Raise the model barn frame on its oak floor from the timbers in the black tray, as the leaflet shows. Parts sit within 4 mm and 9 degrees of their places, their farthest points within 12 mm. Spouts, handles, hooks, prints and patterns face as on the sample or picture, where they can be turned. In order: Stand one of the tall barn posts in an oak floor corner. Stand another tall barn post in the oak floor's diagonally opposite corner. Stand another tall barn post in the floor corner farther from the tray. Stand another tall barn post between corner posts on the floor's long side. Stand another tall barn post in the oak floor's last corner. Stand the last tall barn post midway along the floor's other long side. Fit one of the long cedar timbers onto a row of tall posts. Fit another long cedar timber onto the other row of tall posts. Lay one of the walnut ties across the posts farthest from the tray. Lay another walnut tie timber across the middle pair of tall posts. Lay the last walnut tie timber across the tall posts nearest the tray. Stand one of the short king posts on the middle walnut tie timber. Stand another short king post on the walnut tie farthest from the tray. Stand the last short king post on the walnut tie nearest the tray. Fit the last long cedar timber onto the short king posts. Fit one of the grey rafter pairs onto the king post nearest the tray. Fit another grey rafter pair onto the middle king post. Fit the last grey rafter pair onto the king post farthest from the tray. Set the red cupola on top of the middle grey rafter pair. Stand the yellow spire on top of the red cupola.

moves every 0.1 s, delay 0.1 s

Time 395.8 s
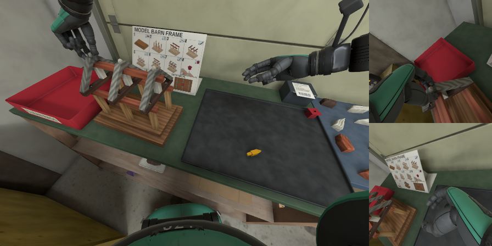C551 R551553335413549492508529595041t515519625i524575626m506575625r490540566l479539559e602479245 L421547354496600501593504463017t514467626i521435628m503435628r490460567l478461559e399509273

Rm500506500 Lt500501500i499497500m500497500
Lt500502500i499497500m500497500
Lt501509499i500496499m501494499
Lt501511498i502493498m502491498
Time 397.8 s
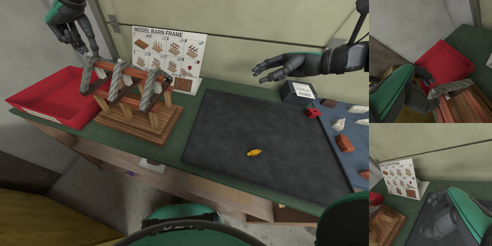C551 R563552338420560507518513598058t515510625i524583626m506583625r490540566l479539559e605481238 L421541353496600501592504460036t515479625i523427626m506428625r490460567l478461559e399507272

R553500511521512482500 L490489488499524500500
R554504511520512482500 L488493487499526499500
R553508510519513482500 L488494488499526499500e474505471
R550514509516513483500 L489495488499525499500
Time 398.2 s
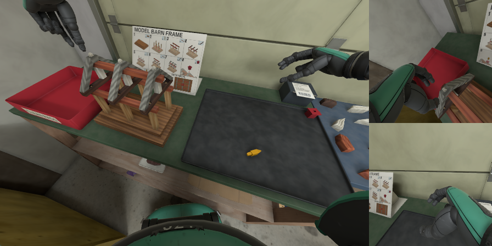C551 R586553344440571538532478592058t515510625i524583626m506583625r490540566l479539559e616493227 L418536349497600501575503434036t515479625i523427626m506428625r490460567l478461559e390508263

R546519508512515485500e519553485 L490496488499525500500
R546524507506519487500e510534496 L490497488499525499500
R545525505500523490500e505517503 L488499488499526499500
R542525502493526495500e501501511 L487502488500527499500
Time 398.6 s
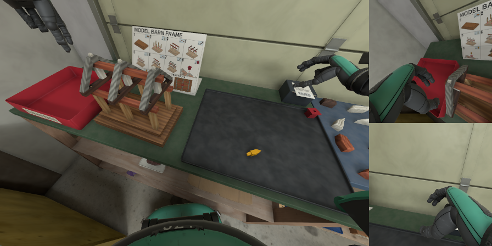C551 R607560348466572560543455578058t515510625i524583626m506583625r490540566l479539559e623513221 L414534344498600500547501412036t515479625i523427626m506428625r490460567l478461559e381511253

R538523500488527499500e500496516 L489505488500525499500
R534522499485527501500 L491508490499520499500
R531520499484526503500 L495507493499514500500
R528520498483525504500 L498505497499507500500
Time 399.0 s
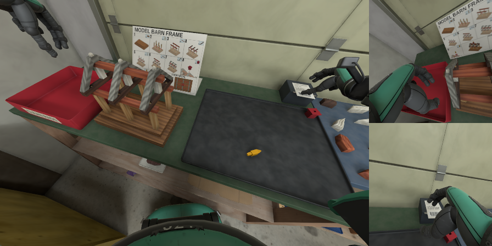C551 R624569349491581557568463564058t515510625i524583626m506583625r490540566l479539559e624514226 L409536340500600500515500401036t515479625i523427626m506428625r490460567l478461559e376516244

R527519498483525505500
R526519499483525505500
R526519499483525505500 L500500500500500500500
R526520499483524505500
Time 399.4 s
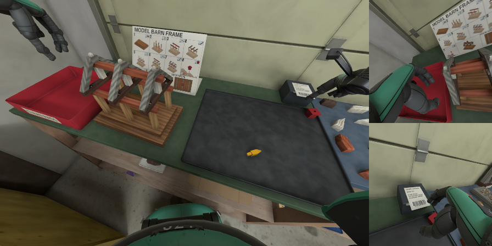C551 R636578348502592538589481542058t515510625i524583626m506583625r490540566l479539559e626523235 L409537339500600499508500400036t515479625i523427626m506428625r490460567l478461559e375517243

R526522499483524505500
R526525500483525505500
R525525500484524505500
R520522501487519503500
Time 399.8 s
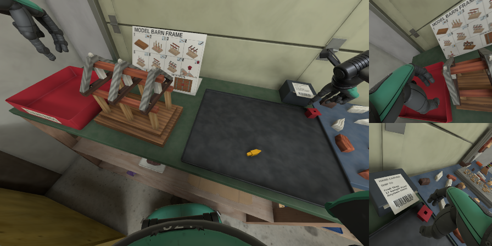C551 R647587346503599514599496513058t515510625i524583626m506583625r490540566l479539559e622544250 L409537339500600500508500400036t515479625i523427626m506428625r490460567l478461559e375517243

R514516500491513502500
R508507500495507500500
hold
hold
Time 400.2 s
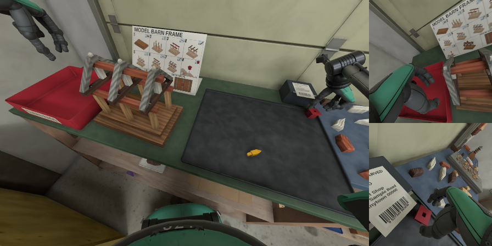C551 R653594345499600499600501493058t515510625i524583626m506583625r490540566l479539559e614551263 L409537339500600500508500400036t515479625i523427626m506428625r490460567l478461559e375517242

hold
R500500500
hold
R500503500
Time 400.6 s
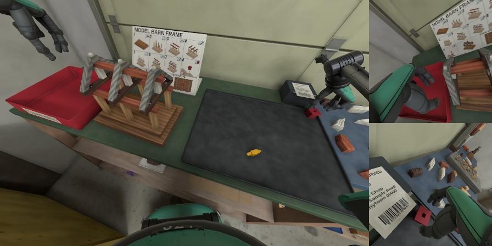C551 R653594346500600499600500493058t515510625i524583626m506583625r490540566l479539559e614551263 L409537339500600500508500400036t515479625i523427626m506428625r490460567l478461559e375517242

R500507499501500499500
R499512499
R499514499501500499500
R499514500
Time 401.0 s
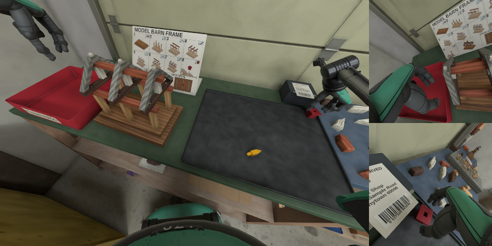C551 R653598345501600500600499493058t515510625i524583626m506583625r490540566l479539559e614552262 L409537339500600500508500400036t515479625i523427626m506428625r490460567l478461559e375517243

R500513500
R500510500
R500508499
R500505499
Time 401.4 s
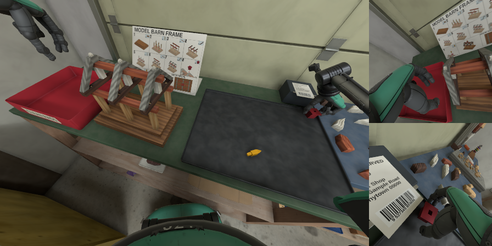C551 R652603346501600501600499493058t515510625i524583626m506583625r490540566l479539559e614554262 L409537339500600500508500400036t515479625i523427626m506428625r490460567l478461559e375517242

hold
hold
Ri497499500m498497500
Rt502516500i497500500m497493501
Rt502519500i497494500m498493501
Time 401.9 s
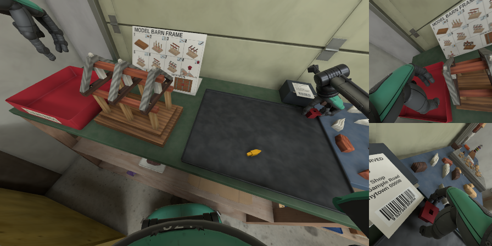C551 R653604345501600501600499493057t515510625i523582626m505583626r490540566l479539559e614554262 L409537339500600500508500400036t515479625i523427626m506428625r490460567l478461559e375517243

Rt502519500i500492501m498493502
Rt501512500i501493501m498492501
Ri502494501m499491500
Rt501506499i501492500m500490498
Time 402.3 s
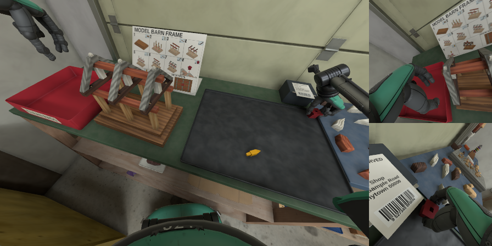C551 R653603345501600501600499493031t517530625i522576627m502577628r490540566l479539559e614554262 L409537339500600500508500400036t515479625i523427626m506428625r490460567l478461559e375517243

Rt501508498i500491500
Rt500508498
hold
Rt499510497i499494499
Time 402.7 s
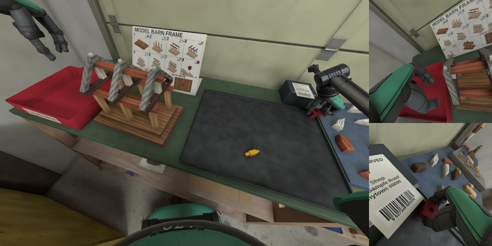C551 R653603345501600501600499493028t517530625i523573627m502573627r490540566l479539559e614554262 L409537339500600500508500400036t515479625i523427626m506428625r490460567l478461559e375517243

hold
R500500500t499512497
R500494500t499514496
R500486500t499516496
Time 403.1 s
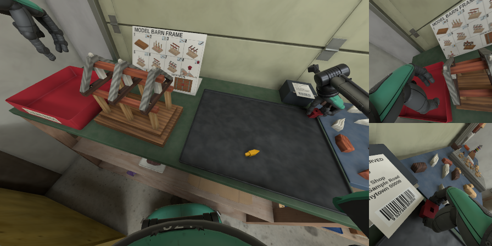C551 R653603345501600501600499493028t516531625i523573627m502573627r490540566l479539559e614554262 L409537339500600500508500400036t515479625i523427626m506428625r490460567l478461559e375517243

R500476500t500518495
R500471500
R500468500
R499468500500499500500
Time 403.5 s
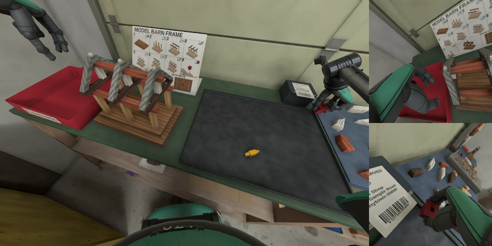C551 R652594345501600501600499493027t515533625i523575627m502574627r490540566l479539559e615552262 L409537339500600500508500400036t515479625i523427626m506428625r490460567l478461559e375517243

R495465501500497500500
R489462501501495500500e505487497
R480456501502492499500
R473452501503489499500
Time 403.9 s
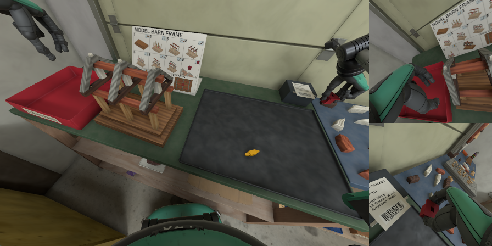C551 R649579346501600502600499498027t515533625i523575627m502574627r490540566l479539559e616548262 L409537339500600499508500400036t515479625i523427626m506428625r490460567l478461559e375517242

R466452501503486499500
R461454502504484499500
R456459502504482499500
R453462502504481499500
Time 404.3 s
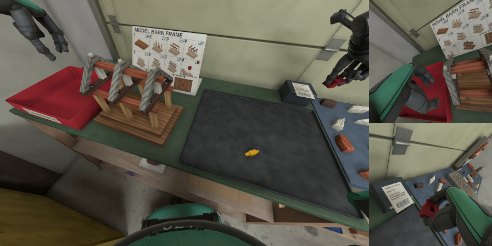C551 R635560347503600507598496518027t515533625i523575627m502574627r490540566l479539559e618543259 L409537339500600499508500400036t515479625i523427626m506428625r490460567l478461559e375517243

R450466502505480499500
R448469502505478499500e501494500
R446473502505477498500
R445476503505477498500
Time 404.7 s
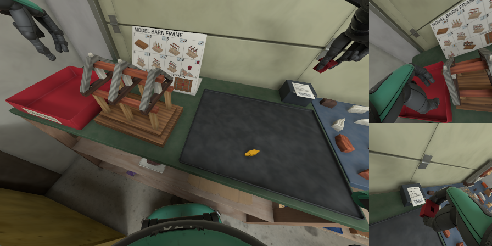C551 R614546348502599514589491545027t515533625i523575627m502574627r490540566l479539559e619541259 L409537339500600499508499400036t515479625i523427626m506428625r490460567l478461559e375517243

R443479503506477499500
R443481503506476499500
R442483503505476499500
R442485502505476499500
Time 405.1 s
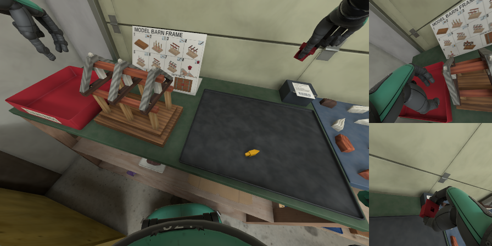C551 R591538349499597523569484571027t515533625i523575627m502574627r490540566l479539559e617542262 L409537339500600499508500400036t515479625i523427626m506428625r490460567l478461559e375517243

R441487502505476498500
R441488501505476498500e488502517
R441489501504476498500
R442489500503476498500
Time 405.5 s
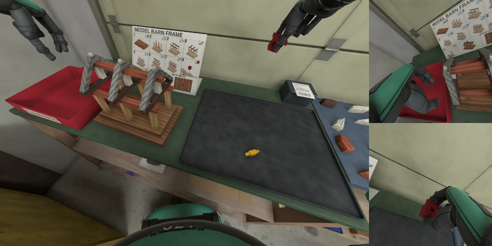C551 R567533350494596528541477588027t515533625i523575627m502574627r490540566l479539559e612543270 L409537339500600499508500400036t515479625i523427626m506428625r490460567l478461559e375517242

R441491500502475498500
R440491499502476498500
R440493499501476497500
R440494498501477497500
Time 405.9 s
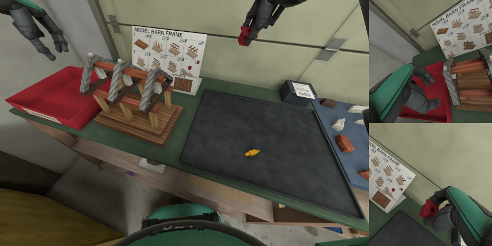C551 R542529350488596527508474596027t515533625i523575627m502574627r490540566l479539559e604544279 L409537339500600500508500400036t515479625i523427626m506428625r490460567l478461559e375517243

R440495497500477497500
R440496496500477497500e470494521
R440498496499477496500
R440499496498478496500
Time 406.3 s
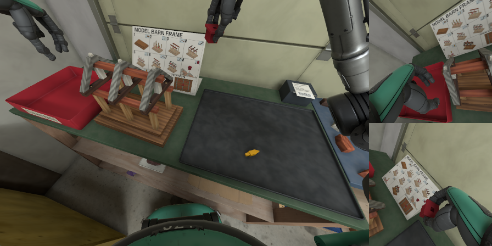C551 R517528349485596522475475594027t515533625i523575627m502574627r490540566l479539559e591543289 L409537339500600500508500400036t515479625i523427626m506428625r490460567l478461559e375517243

R440500495498478496500
R440501495498478496500
R440502495498478495500
R440504495499478495500
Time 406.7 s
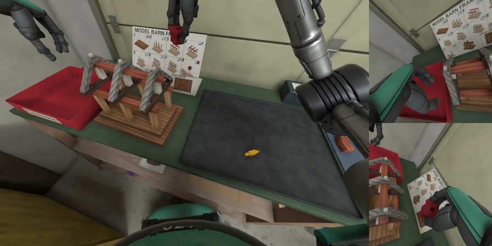C551 R493528347486598514446480582027t515533625i523575627m502574627r490540566l479539559e576540297 L409537339500600499508500400036t515479625i523427626m506428625r490460567l478461559e375517243

R440505495499478496500
R440507495498478496500
R440510495498478496500
R442512495498479496500
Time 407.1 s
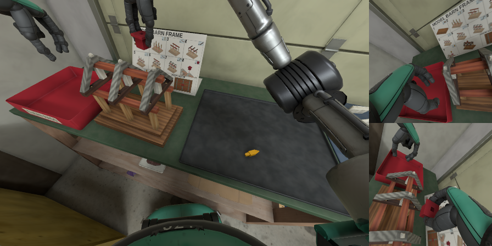C551 R468531345490599508422487561027t515533625i523575627m502574627r490540566l479539559e557536301 L409537339500600500508500400036t515479625i523427626m506428625r490460567l478461559e375517243

R453512496499483497500e462488498
R466509497500488498500e475488497
R484506499500494499500
hold
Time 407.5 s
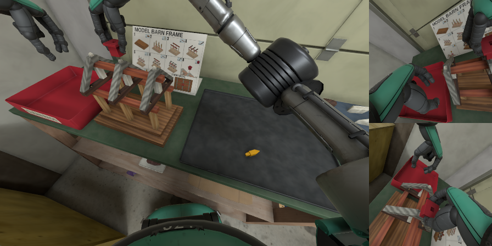C551 R450535344494600504410493542027t515533625i523575627m502574627r490540566l479539559e541531300 L409537339500600499508499400036t515479625i523427626m506428625r490460567l478461559e375517242

R501500501
hold
R500499500
hold
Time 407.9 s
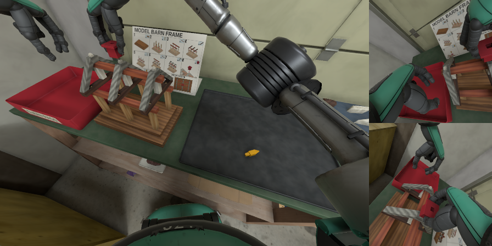C551 R450535344494600504410492542027t515533625i523575627m502574627r490540566l479539559e539531300 L409537339500600500508500400036t515479625i523427626m506428625r490460567l478461559e375517242

R501500500
R502502500501501500500
R502503499502502499500
R502504499502503499500
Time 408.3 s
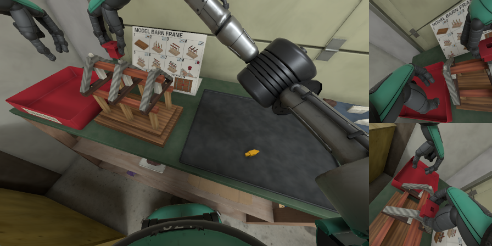C551 R450536344494600505410492543027t515533625i523575627m502574627r490540566l479539559e540531300 L409537339500600500508500400036t515479625i523427626m506428625r490460567l478461559e375517243

R501504499
R501505500
R500505500
R500505500
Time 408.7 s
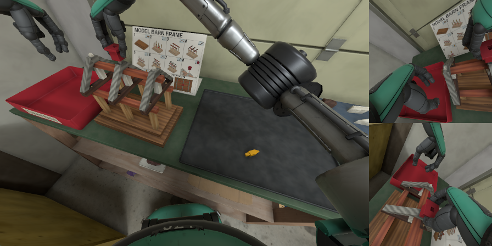C551 R451538344494600507411492545027t515533625i523575627m502574627r490540566l479539559e541532300 L409537339500600500508500400036t515479625i523427626m506428625r490460567l478461559e375517243

R500503499
R500502499
hold
hold
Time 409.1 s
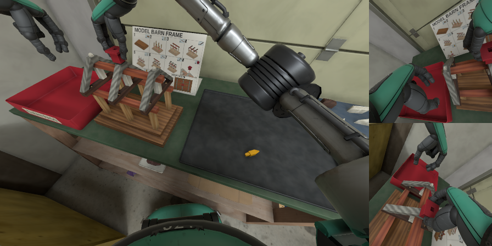C551 R450539344495600507411492545027t515533625i523575627m502574627r490540566l479539559e541533300 L409537339500600500508500400036t515479625i523427626m506428625r490460567l478461559e375517243

hold
R501501500501501500500
R501502499
R501504499
R500506500
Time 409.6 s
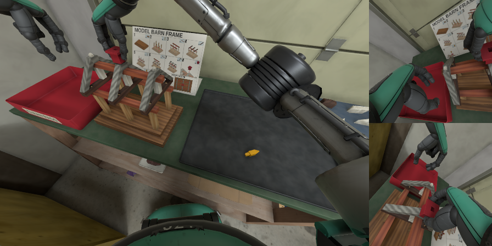C551 R451539343495600508411492545027t515533625i523575627m502575627r490540566l479539559e542534300 L409537339500600500508500400036t515479625i523427626m506428625r490460567l478461559e375517243

R500506500
R500505500
R500504500
hold
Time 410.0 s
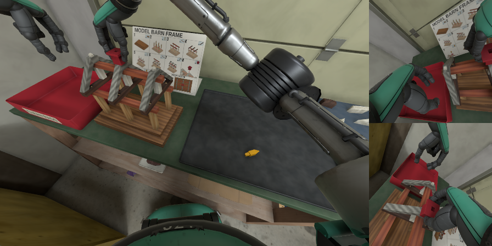C551 R451541343494600508411491545026t514534625i523575627m502575627r490540566l479539559e542535300 L409537339500600500508500400036t515479625i523427626m506428625r490460567l478461559e375517243

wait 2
R500502500t500501500i500496500m500496499
R501501500t501500500i500500501m500499500
Rt500499500i500501500m500501500
R501500500t500499500i500502500m500502500
R501499500501500500500t500499500i500502499m500503500
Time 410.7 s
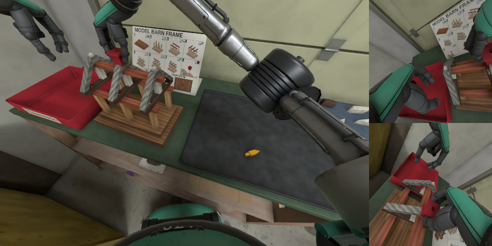C551 R451541343495600507411492545030t514531625i523576628m502576628r490540566l479539559e543535300 L409537339500600499508499400036t515479625i523427626m506428625r490460567l478461559e375517242

R500499500t500498500i499503500m500503500
R498499500t501488500i500505499m501506499
R496499501t501483499i500507498m503510498
R496498502t501480499i501509498m503512498
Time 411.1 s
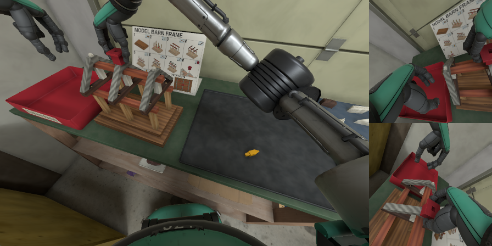C551 R450541343495600508411492545041t514525625i522580627m502581627r490540566l479539559e542535300 L409537339500600500508500400036t515479625i523427626m506428625r490460567l478461559e375517243

R496498502i501505499m503507499
Ri501501500m502501500
Rm501497500
Rm501496500
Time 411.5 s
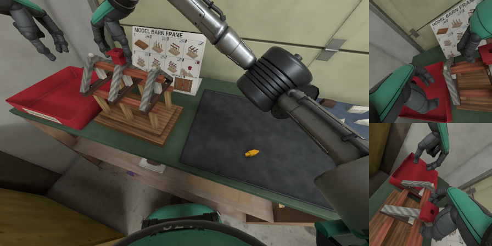C551 R449541344495600508411492545064t515509624i524586625m506589626r490540566l479539559e541534300 L409537339500600500508500400036t515479625i523427626m506428625r490460567l478461559e375517243

hold
L500499500
R500495499e498498499 L500494499e500502501
R500487499e495493496 L500486498e500500503
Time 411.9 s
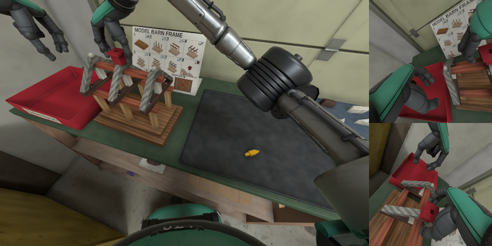C551 R449541344495600508411491545062t515508624i524585625m506586626r490540566l479539559e541534300 L409537339500600499508499400036t515479625i523427626m506428625r490460567l478461559e375517243

R500478498e493487493 L500479498501500500500e502495504
R501472498e491482492 L500473499e503491506
R500475498e493482492 L500476499e503490506
R500479500e494482493 L500479500e503489504
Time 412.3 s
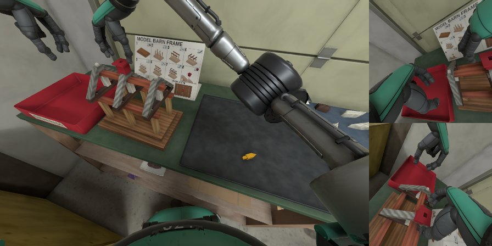C550 R449538346494599508411491545062t515508624i524585625m506586626r490540566l479539559e538537301 L409535341500600501508501400036t515479625i523427626m506428625r490460567l478461559e375523247

R500482501e496484493 L500482500e503488502
R500484501e497484494 L500483500e503487502
R500484500e498484494 L500484500e503487502
R500482499e497483494 L501483500e503487502
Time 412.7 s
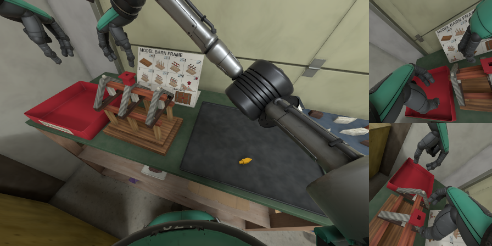C548 R449540349495600508411491545062t515508624i524585625m506586626r490540566l479539559e535538301 L408536344500600500508500400036t515479625i523427626m506428625r490460567l478461559e376527251

R500480500e496482494 L501480500e504487503
R500482501e496483494 L500481500e504488504
R500483500e496484494 L500483501499500500500e504489504
R500483501e496484494 L500484501e504489504
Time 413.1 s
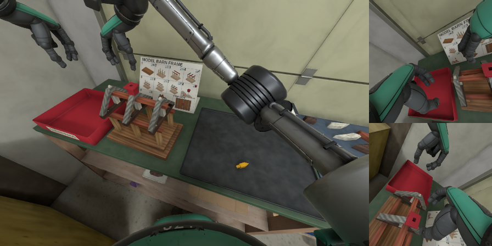C547 R448541352495600508411491545062t515508624i524585625m506586626r490540566l479539559e533539301 L408537347500600500508500400036t515479625i523427626m506428625r490460567l478461559e378531255

R500487501e496487494 L500487501e504492503
R500494500e496494495 Le503500504
Re498500497
hold
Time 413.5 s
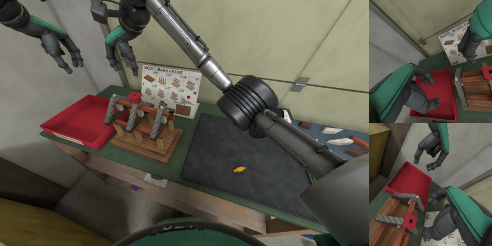C546 R448545354495600508411491545062t515508624i524585625m506586626r490540566l479539559e532542301 L408541349500600500508500400036t515479625i523427626m506428625r490460567l478461559e379536258

hold
hold
R514497499497501502500t500503501i500499500m500498500e516501504
R529497497493502504500t500508501i500493500m500493500e532502508
